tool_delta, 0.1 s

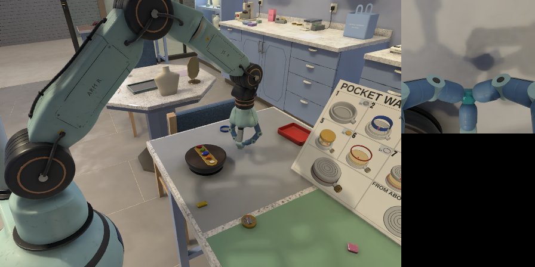R 120 499 744, 0 100 -1, 62 0 -78, 11, tips 0 -13 132, 12 7 132, -12 7 132. Camera 534, -3 51 86, 100 5 0

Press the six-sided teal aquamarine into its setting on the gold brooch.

R481501460501500476489t500502499i497498498m503498498
